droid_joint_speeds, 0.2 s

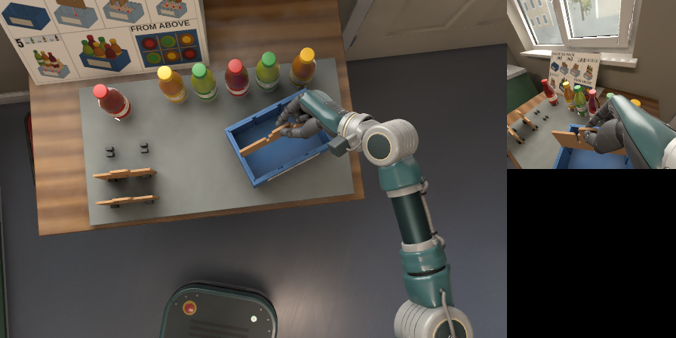R joints 76 42 -68 71 116 -60 2, 641 -87 219, -31 59 -74, 88 48 2, 0, tips 15 37 124, 17 53 126, 6 44 66, -10 41 59, -21 40 54. Torso joints 675. Base. Camera 451 -65 1155, 10 2 -99, 16 -99 0

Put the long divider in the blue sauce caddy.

[-0.05, -0.01, 0.01, -0.03, 0.00, 0.01, -0.05, 1.00, 0.000, 0.000, 0.000, 0.000, 0.000, 0.000, 0.000, 0.000, 0.000, 0.000, 0.000, 0.000, 0.000, 0.000, 0.000, 0.000, 0.000, 0.000, 0.00]
